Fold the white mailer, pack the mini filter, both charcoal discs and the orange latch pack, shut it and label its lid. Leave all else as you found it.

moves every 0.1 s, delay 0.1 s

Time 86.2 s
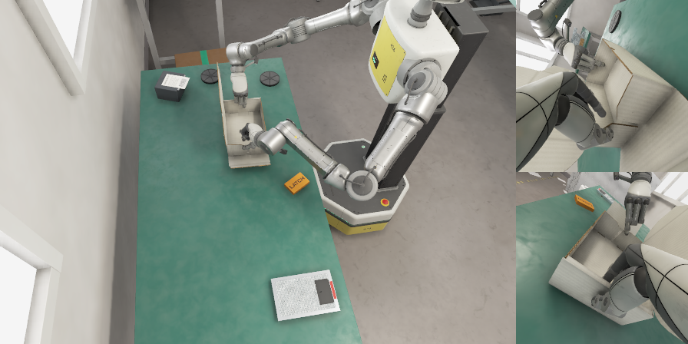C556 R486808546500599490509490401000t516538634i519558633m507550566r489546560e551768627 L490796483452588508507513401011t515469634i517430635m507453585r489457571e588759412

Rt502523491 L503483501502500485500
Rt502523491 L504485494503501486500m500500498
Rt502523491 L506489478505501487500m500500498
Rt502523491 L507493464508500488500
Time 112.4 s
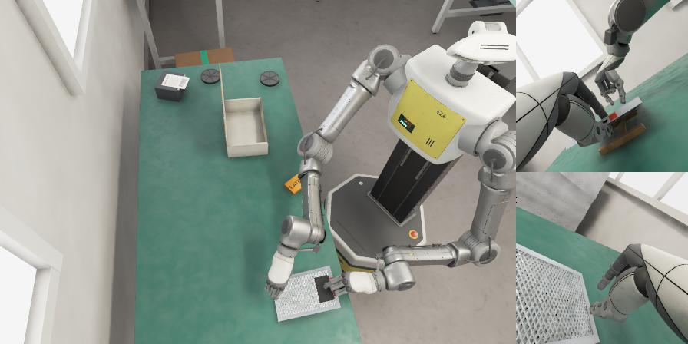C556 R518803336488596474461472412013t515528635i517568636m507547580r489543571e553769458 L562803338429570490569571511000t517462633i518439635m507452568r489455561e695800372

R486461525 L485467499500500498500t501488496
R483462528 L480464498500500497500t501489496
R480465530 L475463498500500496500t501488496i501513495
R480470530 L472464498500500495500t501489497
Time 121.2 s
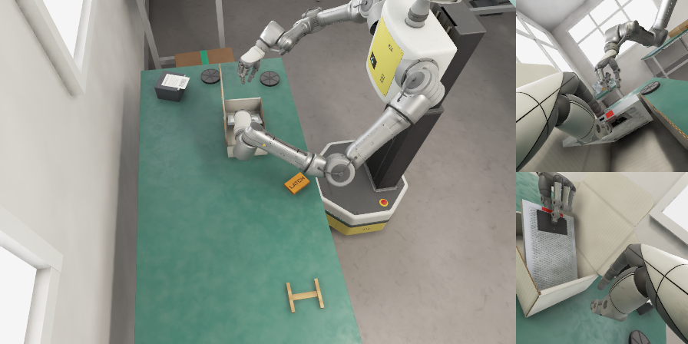C556 R490786563478596482425472440009t516532634i517568636m507547580r489543571e573772652 L490790502493579561508561421000t517461634i518442636m507452568r489454560e577771433

L502520488t500492498i501509497
L502510495t500499500i499503499
Lt500499500i499503499
hold
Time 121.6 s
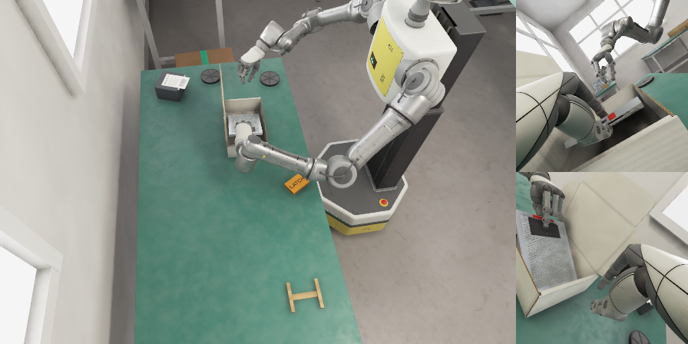C556 R490786563478596482425472440009t516532634i517568636m507547580r489543571e573772652 L490797498493579561508562422004t516464635i518438637m507452568r489454560e578772433

Lt501498499i500503498
Lt500498499
Lt500502499i499498498m500500501r500501501
Lt499506499i498492498m500500504r500502505
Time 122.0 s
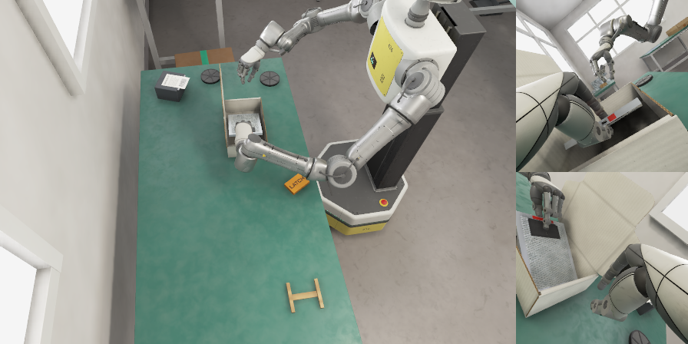C556 R490786563478596482425472440009t516532634i517568636m507547580r489543571e573772652 L490797498494580560508561421005t516465634i518437636m507452568r489454560e578772433

Lt499508500i498490498m500501504r500503507
Lt499508500i499493500m500501508r500502507
Lt499505500m500500505r500500506
Li500501501m500499504r500500504
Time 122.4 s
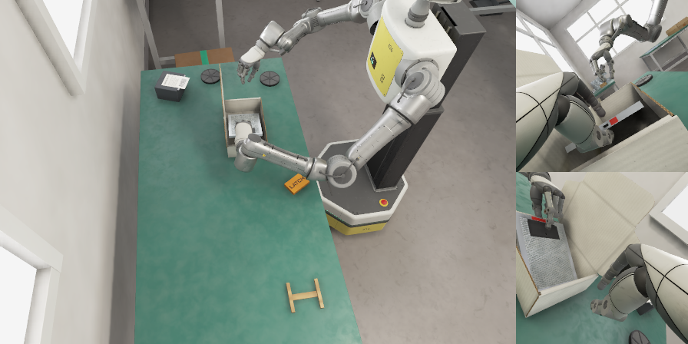C556 R490786563478596482425472440009t516532634i517568636m507547580r489543571e573772652 L490797498494580560508560421018t515474634i516428635m507453574r489457568e578772433

Lm500500502
Lt500499500m499500502r500500501
Lm499500502
Lt500498500m500500502
Lt500497500m500500502
Lm500500502
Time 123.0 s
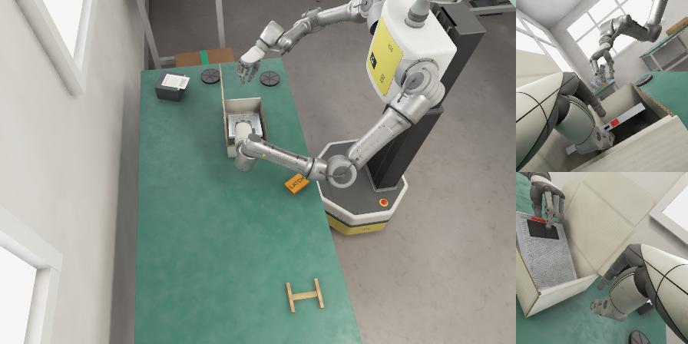C556 R490786563478596482425472440009t516532634i517568636m507547580r489543571e573772652 L490797498493580560508560421017t515474634i516429635m507453579r489457571e578772433

Lt500497500
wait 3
Lt500499501
hold
hold
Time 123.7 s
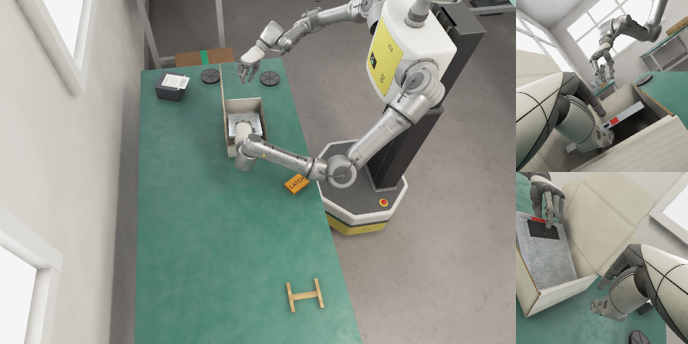C556 R490786563478596482425472440009t516532634i517568636m507547580r489543571e573772652 L490797498494580560508560421015t515472634i516429635m507453580r489457571e578772433

Lt500499500
L500499498496500500500
L499498496491500499500
L500497495487500499500t500500499
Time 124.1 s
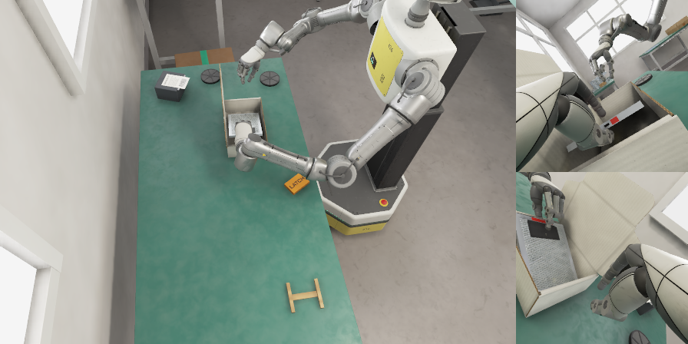C556 R490786563478596482425472440009t516532634i517568636m507547580r489543571e573772652 L490797497494582557508557418014t515472635i516429635m507453580r489457571e577770432

L501496495486500499500
L502495495487500499500
L501494495488500499500
L501495496491500499500
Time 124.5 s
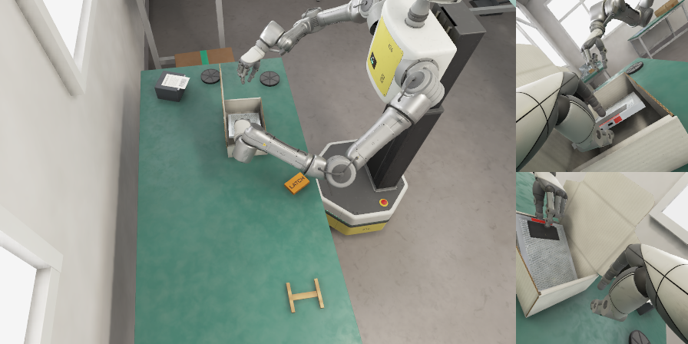C556 R490786563478596482425472440009t516532634i517568636m507547580r489543571e573772652 L490796494495592539510540409015t515472634i516429635m507453580r489457571e575765429

hold
Lt500499500
Lt500498500
hold
Rt499497501i499506500m500500501
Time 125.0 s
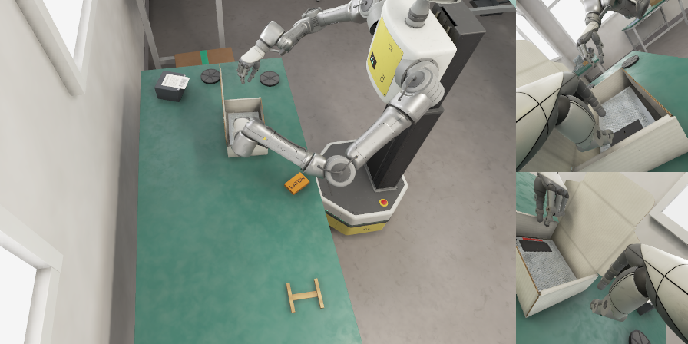C556 R490786563478596482425472440009t516532634i517568636m507547580r489543571e573772652 L490796493496594534510534407013t515470634i516429635m507453580r489457571e574763428

Rt496480503i499523500m499505514r500501508
Rt493455497i501552490m498533537r498512531
Rt492442485i504560481m498571536r497553549
Rt494452482i505548478m499586516r499585533
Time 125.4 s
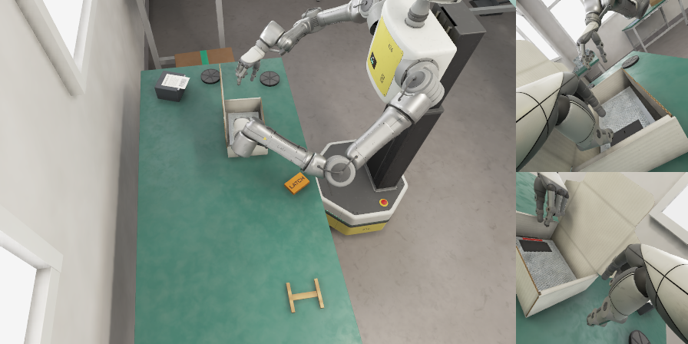C556 R490786563478596482425472440066t510502636i517605633m505563609r488548592e573772652 L490796493496594534510534407013t515470634i516429635m507453580r489457571e574763428

Rt497471483i505522487m501563496r501580508
Ri505511492m502529491r503547490 L502499500
Rt500493494m502510495
Rr500510494
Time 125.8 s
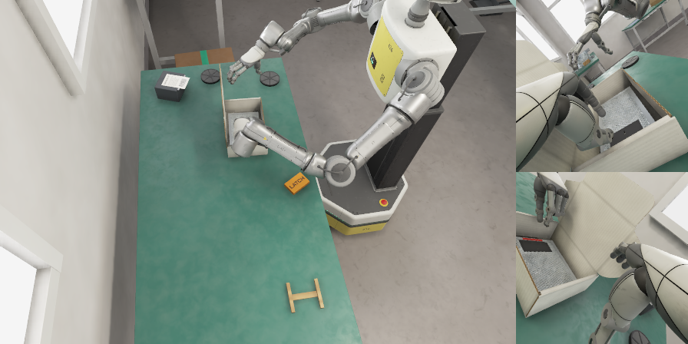C556 R490786563478596482425472440104t506463617i523641614m506640614r489635613e573772652 L490796493496594534510534407013t515470634i516429635m507453580r489457571e574763428

hold
R499501504500502499500t500501500i501495504m500497503r500499502 L502495500
R493507516501506497500t501505503i500491508m500493507r500492507 L503483500
R488513528503511496500t501507507i500489510m500490509r500489510 L504477500e497490494
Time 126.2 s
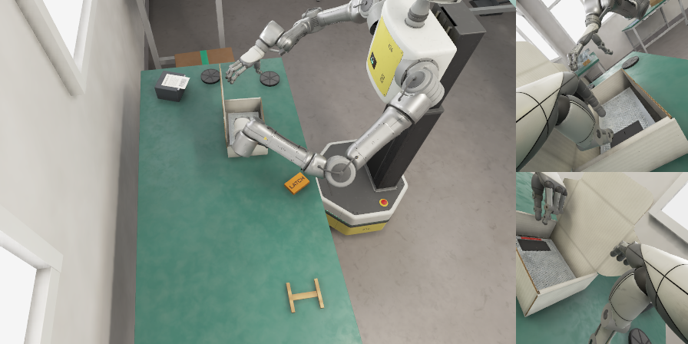C556 R489787566480597484422474442104t506463616i525638616m506640616r489638613e573772653 L490793493496594534510534407013t515470634i516429635m507453580r489457571e574763427

R484517535504514494500t501511509i500489509m500489509r500489510 L503484500e497491496
R481518538504516493500t501511508i500489509m500489509r500489509 L502493500
R478518538504516493500t501511505i500494504m500490508r500495504 L501497500
R475518536504516494500t501508503i500494504m500495504r500495503
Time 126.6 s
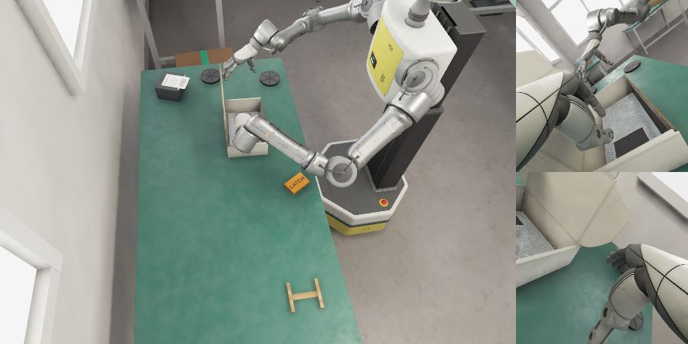C556 R480796582487599493409485460104t507475626i525625627m506626627r489625624e574771654 L491789494496594534510534407013t515470634i516429635m507453580r489457571e574760425

R470515532503515494500t500503502i500498501m500500499
R465514529503513495500t499497498i500495502m500500499
R459512525503510496500t499493497i500499501m500498502
R455510521502508497500t500499499
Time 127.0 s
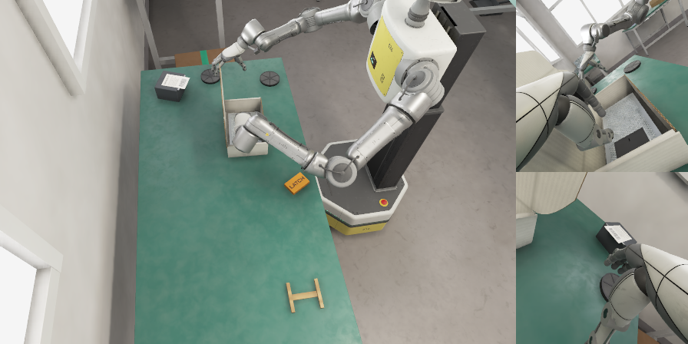C556 R468802594494600498403494477104t507477627i525621629m506625627r489623625e569770650 L491788494496594534510534407013t515470634i516429635m507453580r489457571e574760425

R454508516501508497500i500502499m500501499
R457507513501507498500t500508503i500497501m500499499
R464505510501505499500t500500499i501500500m500499500
R475502507501504500500t500502500
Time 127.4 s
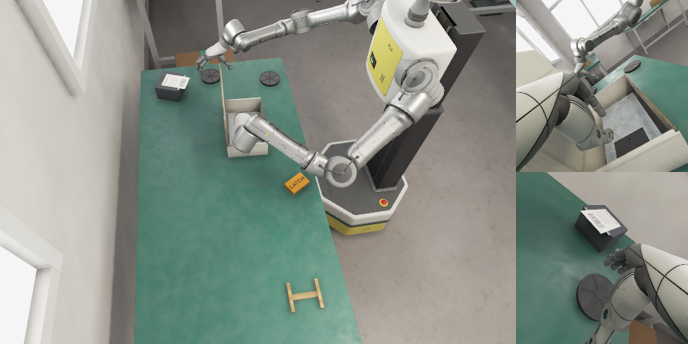C556 R447807602500600499401500488104t508480628i525621629m506623628r489623625e554765639 L491789494496594534510534407013t515470634i516429635m507453580r489457571e574760425

R489499503t499503500i500499500
Rt500499500i500501500
Rt500499500
R501499499t500499500i500501500
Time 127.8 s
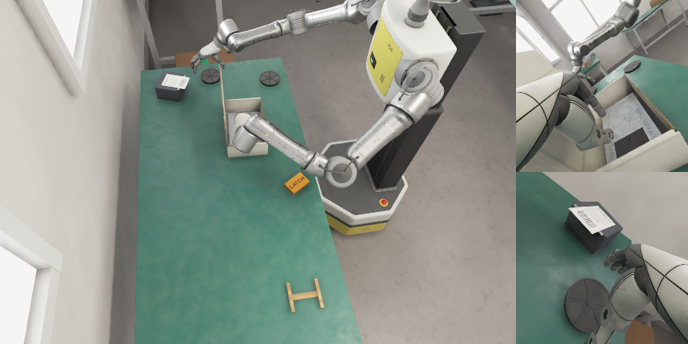C556 R444807603500600500401500490104t508479627i525622629m506622629r489623625e552764637 L491788494496594534510534407013t515470634i516429635m507453580r489457571e574760425

hold
hold
R501499499
R501499499
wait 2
R501507500
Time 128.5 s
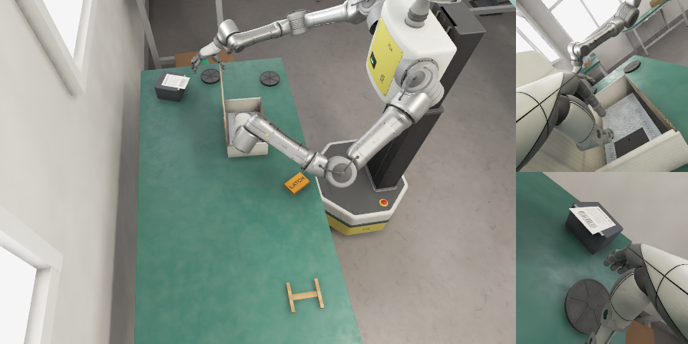C556 R444807603500600500401500490104t508480628i525622629m506622629r489623625e552764636 L491789494496594534510534407013t515470634i516429635m507453580r489457571e574760425

R501516500
R502519500
R501516500
R501511500
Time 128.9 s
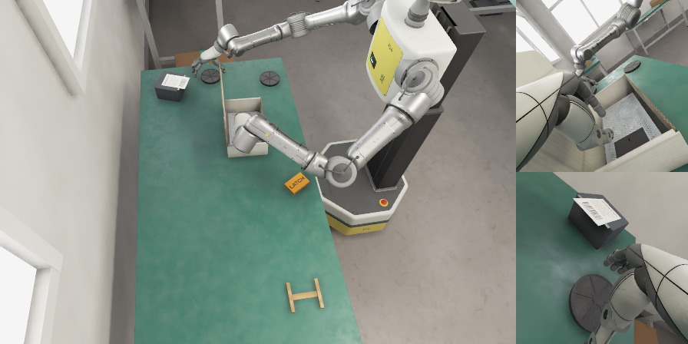C556 R444815603500600500401500490104t508480628i525622629m506622629r489623625e553767634 L491789494496594534510534407013t515470634i516429635m507453580r489457571e574760425

R501506499
R502503500
hold
hold
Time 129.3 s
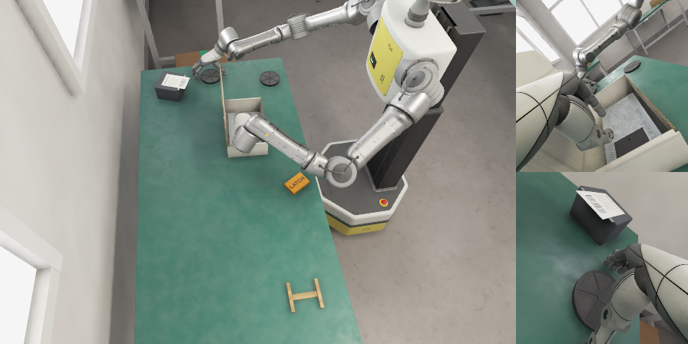C556 R444817603500600500401500490104t508480628i525622629m506622629r489623625e553768634 L491789494496594534510534407013t515470634i516429635m507453580r489457571e574760425

R501498499t500503501i500498501m500499501r500499501
Rt501507503i500494503m500496503r500496503
Rt501510505i500491505m500492505r500492505
Rt501511505i500489505m500490505r500490505
Rt501509503i500489503m500489503r500489503
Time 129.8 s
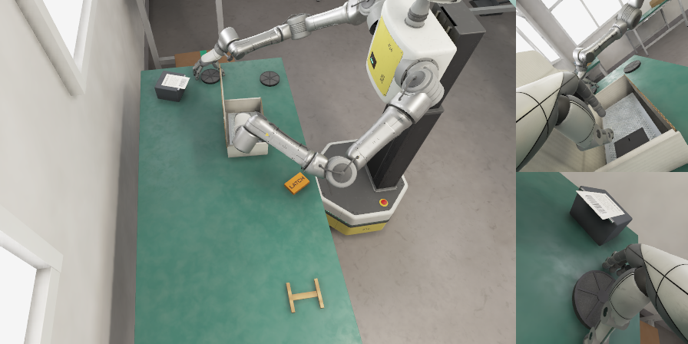C556 R444817603500600500401500490104t508487631i525615633m506617633r489617629e553768634 L491789493496594534510534407013t515470634i516429635m507453580r489457571e574760425

Rt501508501i500490501m500488501r500489501
Rm500489500r500489500
Rt499494498i499500500m500494500r500495500
Ri500497501m500498501r500495500
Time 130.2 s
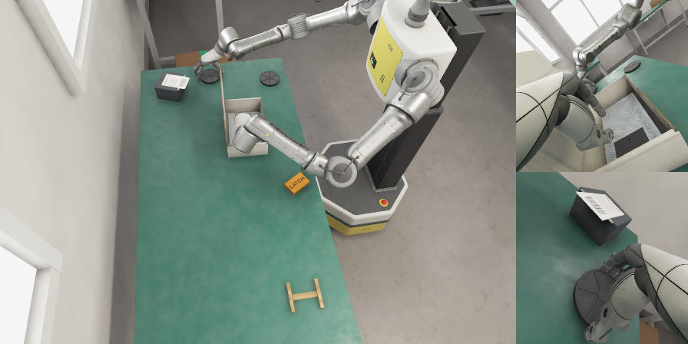C556 R444817603499600500401499490096t509494633i525605635m506607634r489603631e553768634 L491789493496594534510534407013t515470634i516429635m507453580r489457571e574760425

Rt499503501i500494501m500498501
Rt499511502i500489501m500495501r500499500
Rt500514503i499491501m500494501r500499500
Rt499514503i499487500m500489500r500498500
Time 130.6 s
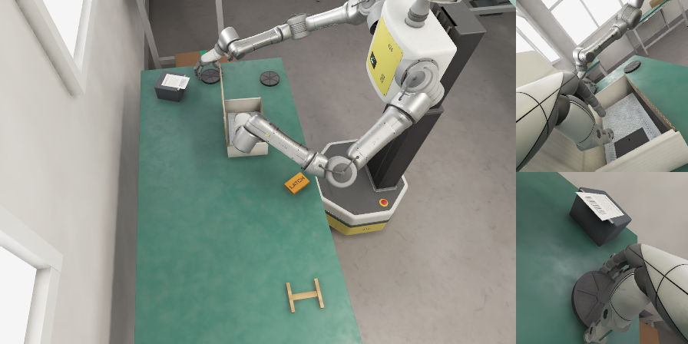C556 R444817603499600500401499490095t509492633i525602636m506605635r489601631e554768634 L491788493496594534510534407013t515470634i516429635m507453580r489457571e574760425

Rt500517504i499486500m500490500r500494500
Rt500517504r500493500
Rt500519504i499489500m500495500r500498500
Rt500519503r500499500
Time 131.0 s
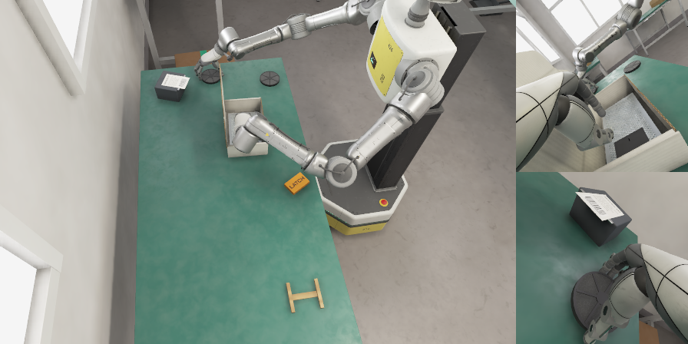C556 R444816602500600500401500490094t509490633i525599635m506601635r489597631e553767634 L491788493496594534510534407013t515470634i516429635m507453580r489457571e574760425

Rt500519503r500499500 L503499499
R501498500t500519503 L512501491498497499500
R501493500t500518504 L523503482495493499500
R501485500t500518504 L533504474494490499500
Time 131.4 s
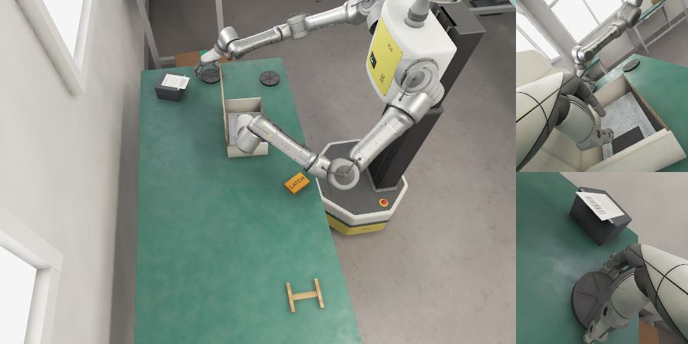C556 R444816603500600500401500490094t509491633i525599635m506602635r489598631e553767634 L496789490495595530515531406013t515470634i516429635m507453580r489457571e580762420

R502478499t500520504 L539504469494488498500
R502470499t500519504 L541505468494487498500
R502464499t500519504 L541506468493488498500
R506458496t500518504e494484509 L540507469493488497500
